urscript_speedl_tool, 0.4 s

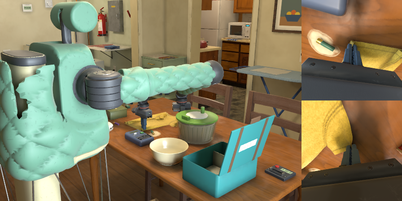R 187 690 1866, 0 100 0, 100 0 8, 3. L -49 699 1786, 0 100 0, -63 0 78, 3. Base. Camera 720, 0 28 96, 100 1 0

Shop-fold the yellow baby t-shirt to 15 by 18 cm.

speedl(in_tool([0.054, -0.035, -0.051, -0.01, 0.01, 0.45]), a=5) # right
rq_move(248) # right
speedl(in_tool([0.001, 0.007, -0.015, 0.01, 0.00, 0.00]), a=5) # left
rq_move(247) # left
set_base([0.000, 0.000, 0.000])
